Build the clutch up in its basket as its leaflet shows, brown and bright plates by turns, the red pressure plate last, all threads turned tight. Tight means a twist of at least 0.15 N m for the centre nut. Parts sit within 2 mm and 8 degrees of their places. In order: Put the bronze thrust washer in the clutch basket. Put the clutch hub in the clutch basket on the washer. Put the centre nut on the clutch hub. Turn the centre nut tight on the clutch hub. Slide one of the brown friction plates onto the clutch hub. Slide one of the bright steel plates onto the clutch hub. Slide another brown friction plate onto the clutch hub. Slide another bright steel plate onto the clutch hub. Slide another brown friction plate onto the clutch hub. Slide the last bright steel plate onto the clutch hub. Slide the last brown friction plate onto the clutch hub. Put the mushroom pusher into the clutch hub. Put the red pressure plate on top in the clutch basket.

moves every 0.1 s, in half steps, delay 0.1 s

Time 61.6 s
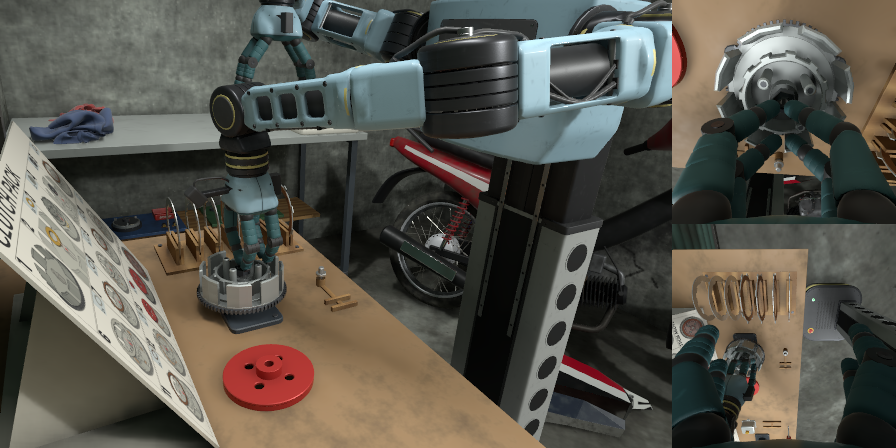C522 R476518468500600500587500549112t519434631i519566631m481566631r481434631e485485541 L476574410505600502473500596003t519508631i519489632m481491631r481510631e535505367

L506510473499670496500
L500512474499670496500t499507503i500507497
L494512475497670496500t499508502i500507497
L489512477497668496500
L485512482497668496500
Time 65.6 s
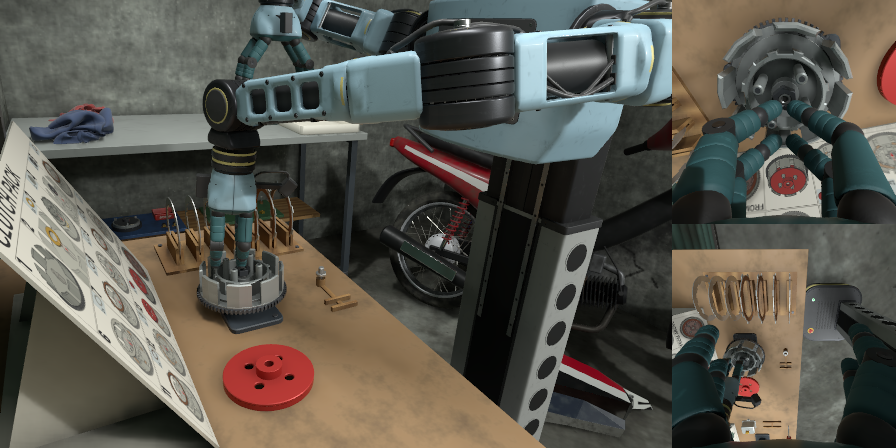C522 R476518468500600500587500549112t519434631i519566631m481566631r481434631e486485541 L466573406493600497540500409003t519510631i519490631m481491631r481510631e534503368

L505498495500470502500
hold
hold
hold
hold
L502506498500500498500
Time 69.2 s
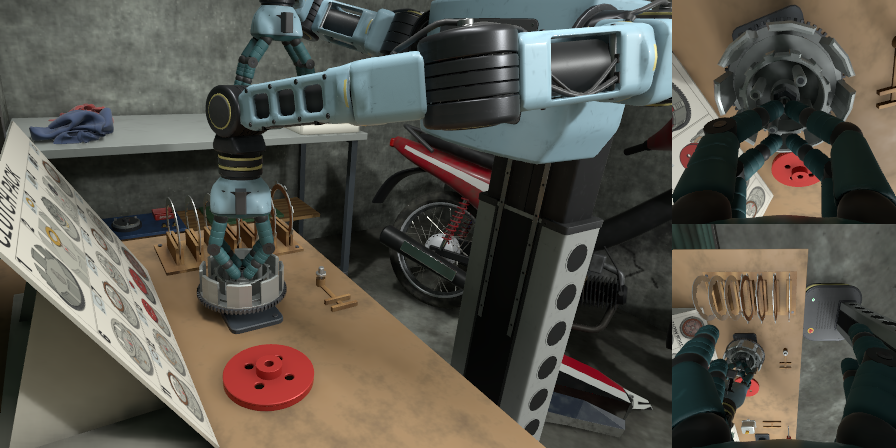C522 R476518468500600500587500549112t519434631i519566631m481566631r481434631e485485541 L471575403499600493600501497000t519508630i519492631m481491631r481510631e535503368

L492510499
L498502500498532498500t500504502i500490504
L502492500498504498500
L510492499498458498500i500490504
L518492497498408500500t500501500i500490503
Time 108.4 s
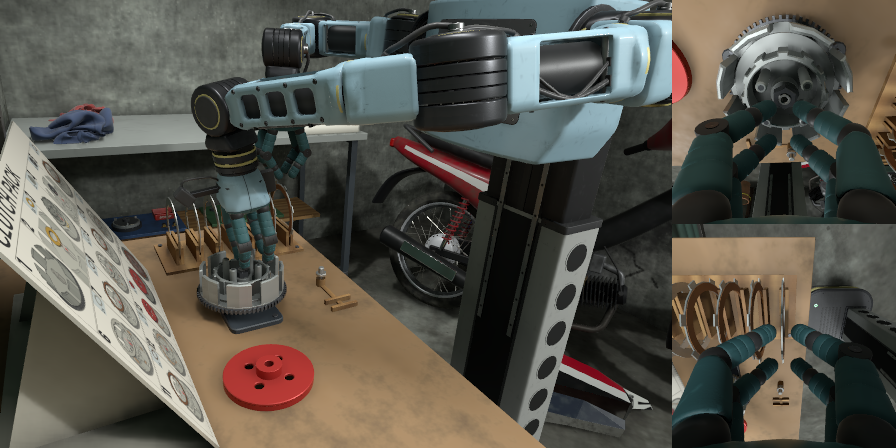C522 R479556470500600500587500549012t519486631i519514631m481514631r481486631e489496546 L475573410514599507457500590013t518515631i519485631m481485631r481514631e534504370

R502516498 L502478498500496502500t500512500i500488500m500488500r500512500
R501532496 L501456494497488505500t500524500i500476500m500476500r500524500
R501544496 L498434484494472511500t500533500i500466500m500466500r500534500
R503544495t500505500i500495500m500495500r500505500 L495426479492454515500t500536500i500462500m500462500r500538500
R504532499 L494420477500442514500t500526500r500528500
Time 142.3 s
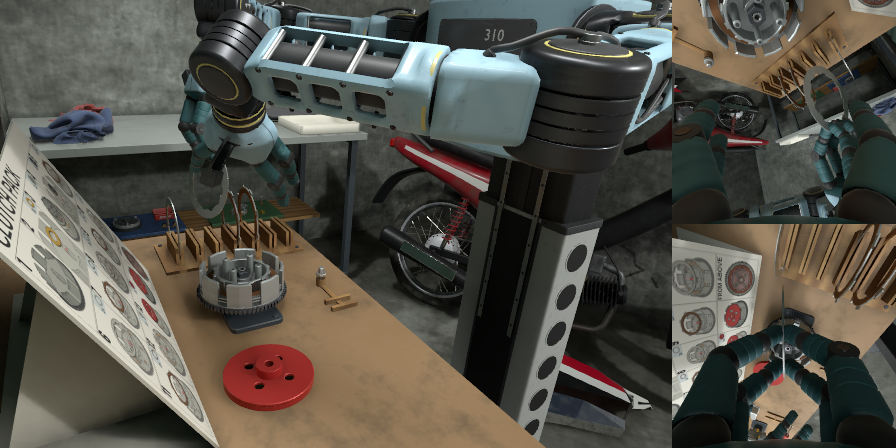C522 R457540431492595471559528576000t519494630i519505631m481505630r481494630e474495522 L473541409491571570405473516112t519566631i519434631m481435631r481565632e551505346

R543498490461440520500
R541500490461440520500
R541500490461440520500
R541500490459440520500
R541500490459440520500
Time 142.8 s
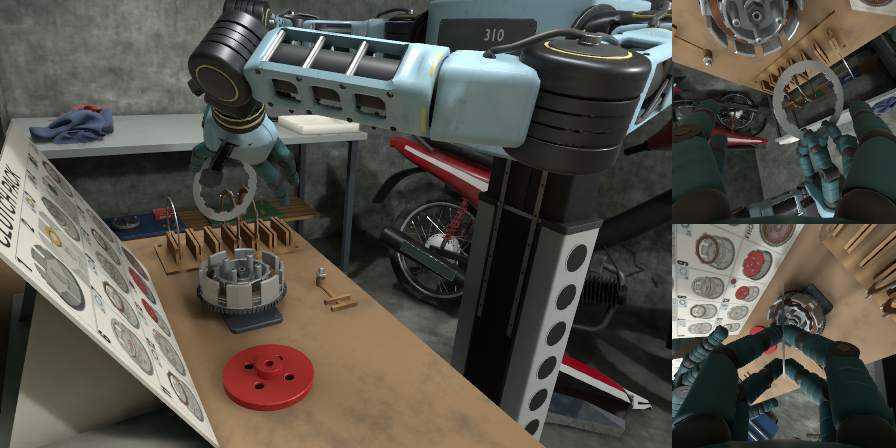C522 R465540428496584445522554581000t519494630i519505631m481505630r481494630e479498534 L473541409491571570405473516112t519566631i519434631m481435631r481565632e550505346

R539500490459440520500
R533500493466450517500
R521500495477466511500
hold
hold
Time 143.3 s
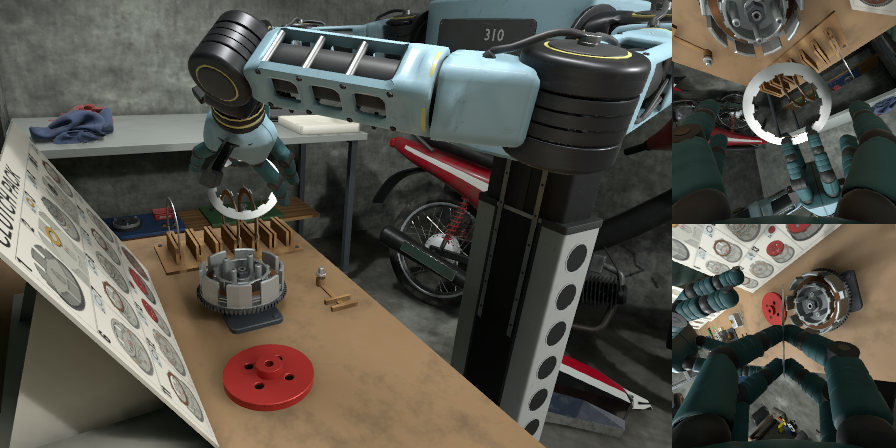C522 R470540426507572431493570571000t519494630i519505631m481505630r481494630e483501539 L473541409491571570405473516112t519566631i519434631m481435631r481565632e550505346

R504500499498498500500
hold
hold
hold
L503514520502500500500
L502528538504498501500
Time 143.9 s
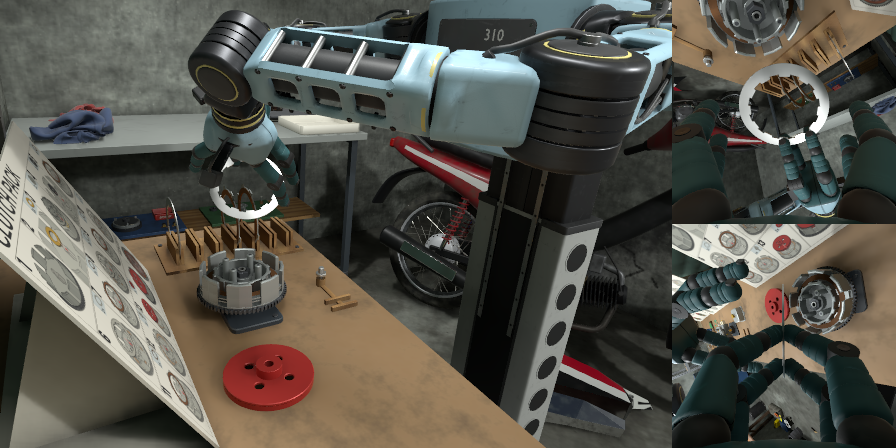C522 R471540426508571430492571570000t519494630i519505631m481505630r481494630e484501540 L473541409491571570405473516112t519566631i519434631m481435631r481565632e550505346

L499540549
L499538547
L499528533
L501514518500500500500
hold
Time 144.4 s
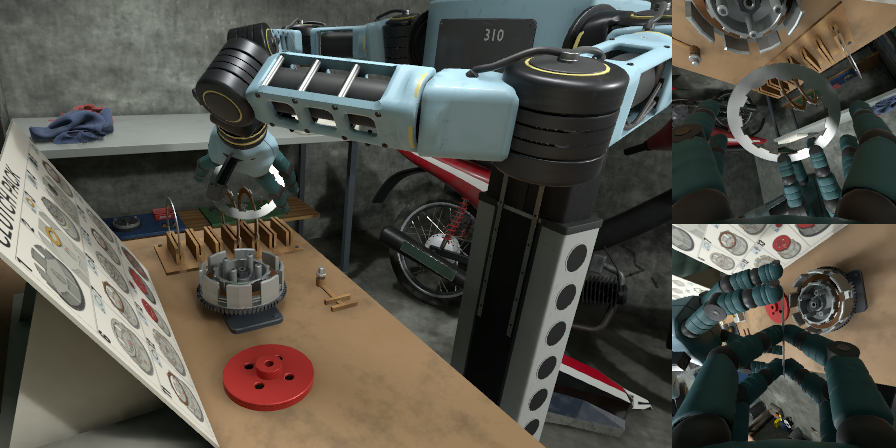C522 R471540426508571430492571570000t519494630i519505631m481505630r481494630e484501540 L472547417491570571405472515112t519566631i519434631m481435631r481565632e548509349

Lt500494500i500506500m500505500r500495500
L504500499t500488500i500512500m500511500r500489500
Lt500489500i500511500m500511500
Lt500500501i500502501m500501500r500499500
Lt500496503i500510504m500508503r500493503
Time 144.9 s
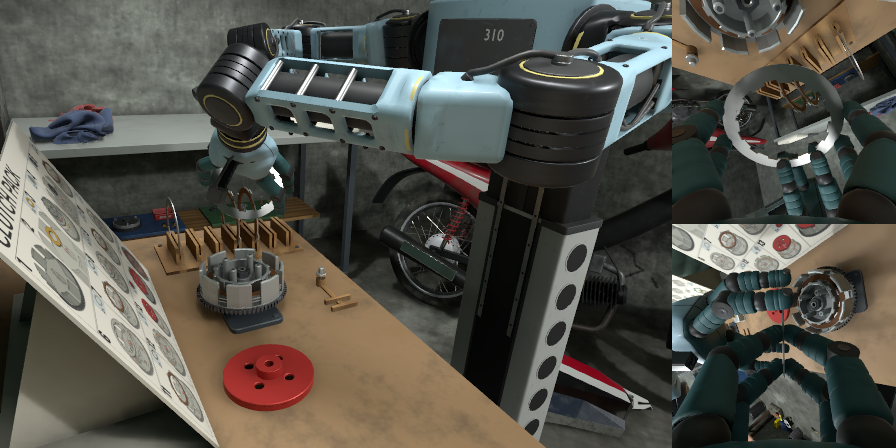C522 R471540426508571430492571570000t519494630i519505631m481505630r481494630e484501540 L472548417491570571405472515103t519559631i519440631m481441631r481559631e548509349

Lt500489503i500519504m500517504r500484504
Lt500487503i500521504m500520504r500480504
Lt500488502m500518503
hold
Li500520503
Lm500518503
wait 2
Rt500510495i500481490m500482490r500519490
Rt500501500i500501500m500499500r500499500
Rt500498500i500502500m500502500r500498500
Rt500496500i500504500m500504500r500496500
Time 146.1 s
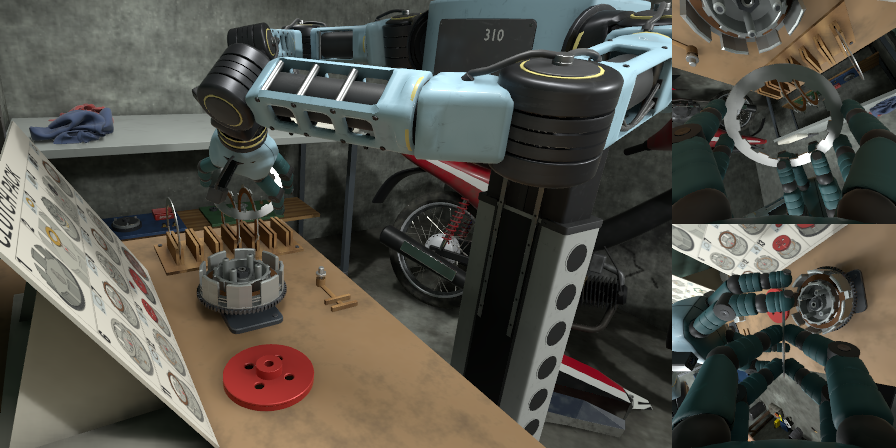C522 R471540426508571430492571570000t519493630i519507631m481507631r481493631e484501540 L472548417491570571405472515100t520558632i519442632m481443633r481557633e548509349

Rt500494500i500506500m500506500r500494500
Rt500494501i500507500m500506500
Rt500497501i500504500
Rm500502500
hold
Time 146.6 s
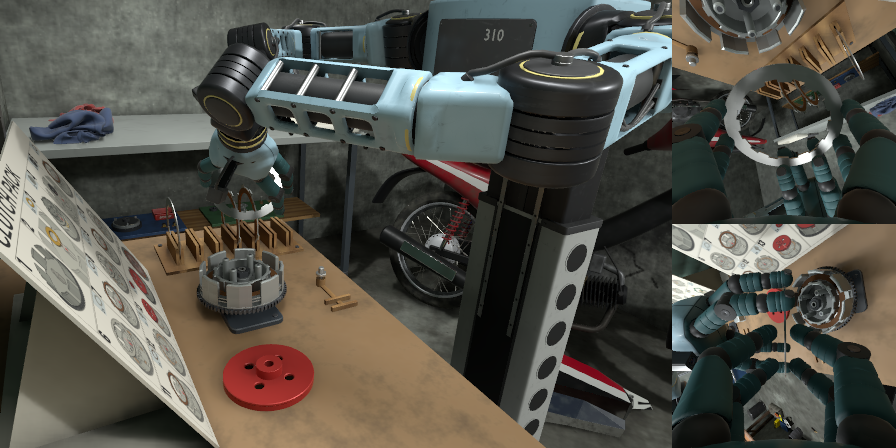C522 R471540426508571430492571570011t519486631i519514631m481514631r481486631e484501540 L472548417491570571405472515100t520558632i519442632m481443633r481557633e548509349

hold
R502488512
R499468535502502500500
R496460553510512497500 L502506498492500499500
R495472561519528491500 L503516491475500498500
R496494557528544486500 L502528488461502496500
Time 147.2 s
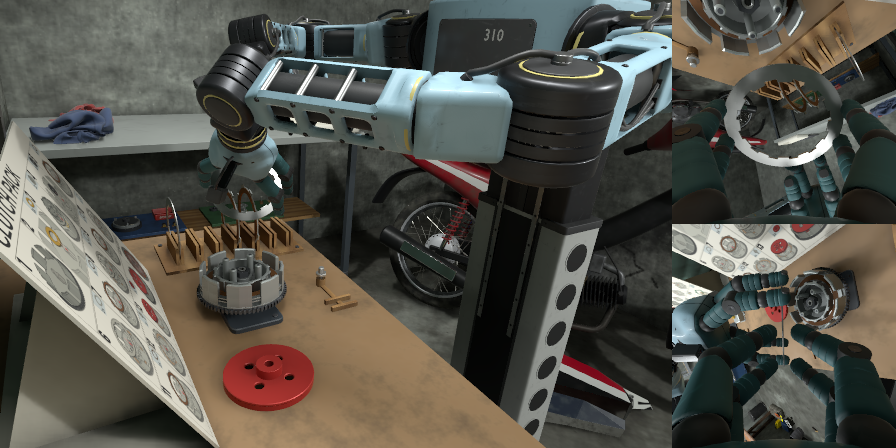C522 R470535434504574433499567574011t519486631i519514631m481514631r481486631e487499544 L472549416491574567405474517100t520558632i519442632m481443633r481557633e548508349

R494514552536554481500 L500536484451502495500
R493524546539558480500 L499540482447502494500e466452531
R492528544539558480500 L499540482445502494500t498489502i501521503m501518503r501482503
R494530543539560480500e481492479 L499540480443500494500i501520503m501518503r501482503
R494530543541560480500 L499540482443500496500i501520503m501518503r501482503
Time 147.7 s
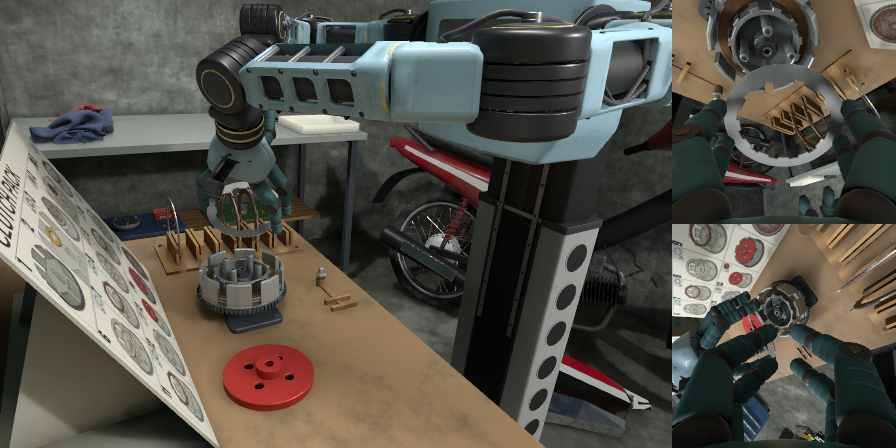C522 R468540442495587451532548582011t519486631i519514631m481514631r481486631e487498544 L471557413495591541404484524100t519558632i519442632m481442633r481557633e542500355

R495532545541560480500 L499540482443502496500i501520503m501518503r501482503
R493534546541560480500 L499542482445502496500i501520503m501518503r501482503
R491540548542560482500 L500546484449502496500i501520503m501518503r501482503
R489544550542560482500 L502552488459500496500i501520503m501519503r501482503
R490552556542560482500 L503546491469500497500i501520503m501519503r501482503
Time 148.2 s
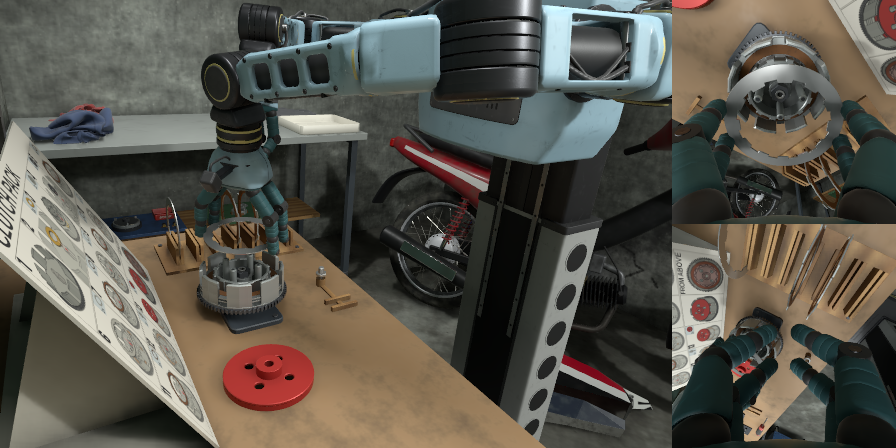C522 R466547452493597478568521571011t519486631i519514631m481514631r481486631e483497539 L471566409499600508404497529100t519558632i519442632m481442633r481557633e536496365

R489560560541560480500 L503532493i501520503m501518503r501482503
R490556554534550483500 Lt499488502i501520502m501518502r501482502
R495540537525532488500 Li501520502m501518502r501482502
R499520520 Li501520503m501518503r501482503
R503506508506506499500 Li501520503m501518503r501482503
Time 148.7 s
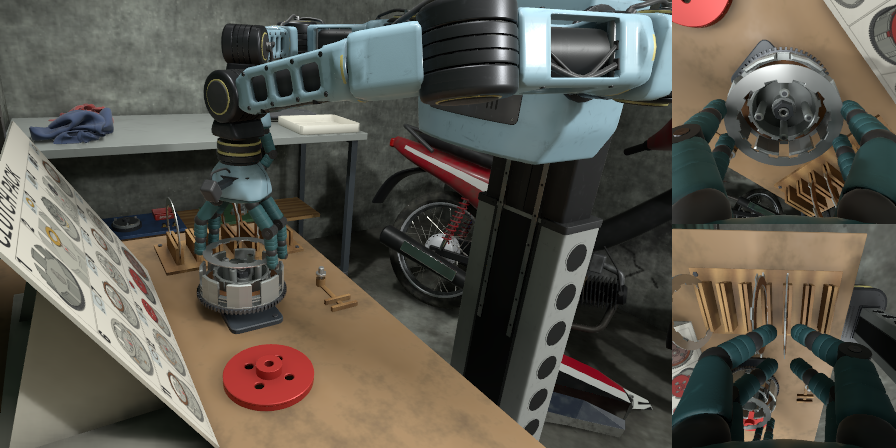C522 R464557461500600499587500550011t519486631i519514631m481514631r481486631e481499536 L471570408500600500404500529100t519558632i519442632m481443633r481558633e534497368

Li501520503m501518503r501482503
Li501520503m501518503r501482503
Li501520503m501518503r501482503
R502506498 L502502502502500500500i501520503m501518502r501482502
R502522498 L502506502504500499500i501520503m501519502r501482502
R501536496 L502514502506500499500i501520503m501518502r501482502
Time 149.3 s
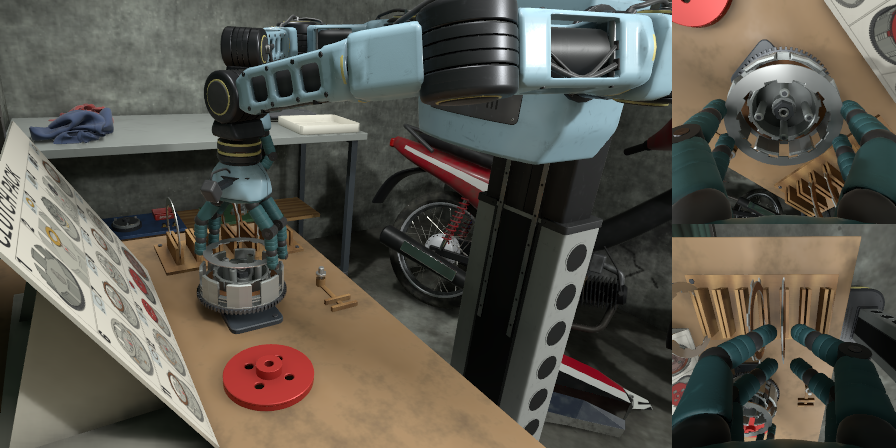C522 R464558461500600500587500549011t519486631i519514631m481514631r481486631e481500536 L471571408500600501404500529100t519558632i519442632m481443633r481557633e534497368

R502544498 L504520499i501521503m501518503r501482503
R502538498t500505500i500495500m500496500r500505500 L504518499i501521503m501518503r501482503
L504512499i501520503m501518503r501482503
Rt500505500i500495500m500496500r500505500 Li501520503m501518503r501482503
Rt500505500i500494500m500496500r500505500 Li501520503m501518503r501482503
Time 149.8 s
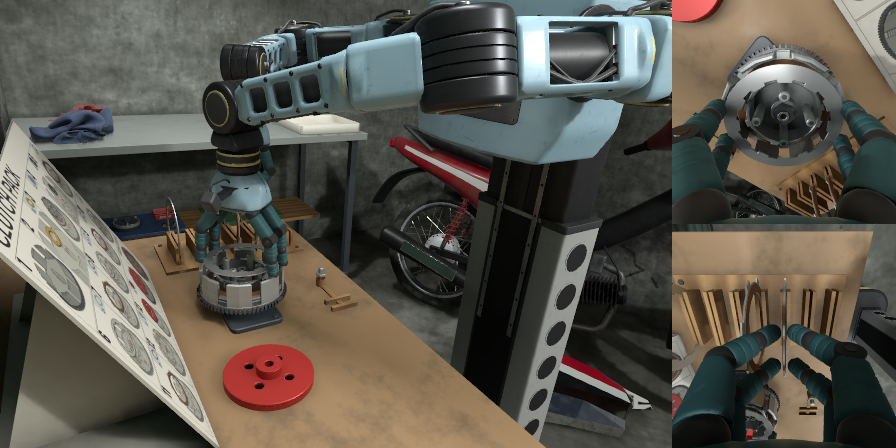C522 R464564461500600500587500549001t519492631i519509631m481510631r481491631e481501535 L471574409500600503404500529100t519558632i519442632m481442633r481557633e534499368

Rt500505500i500494500m500496500r500505500 Li501521503m501518503r501482503
Rt500500499i500499500m500495501r500502500 Li501521503m501518503r501482503
Rt500506497i500490495m500492497r500508496 Li501520503m501518503r501482503
R502500500t500515492i500477486m500479488r500522487 Li501520503m501518503r501482503
Rt500523486i500467476m500469477r500533477 Li501521503m501518502r501482502
